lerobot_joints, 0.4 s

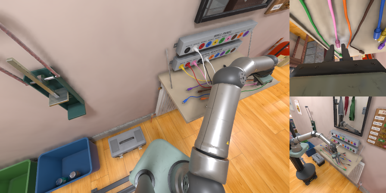R joints -20 67 -57 62 40 42 22, 801 -145 908, 41 -40 -82, 71 71 0, 20. Torso joints 480. Camera -12 190 1476, 42 31 -85, 59 -81 0
{"j1.pos": -20.3, "j2.pos": 67.0, "j3.pos": -57.4, "j4.pos": 61.7, "j5.pos": 40.4, "j6.pos": 42.0, "j7.pos": 22.3, "grip.pos": 18, "t1.pos": 479.7}

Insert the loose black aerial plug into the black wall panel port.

{"j1.pos": -20.0, "j2.pos": 60.9, "j3.pos": -52.5, "j4.pos": 64.1, "j5.pos": 40.0, "j6.pos": 39.9, "j7.pos": 10.3, "grip.pos": 18, "t1.pos": 479.8}
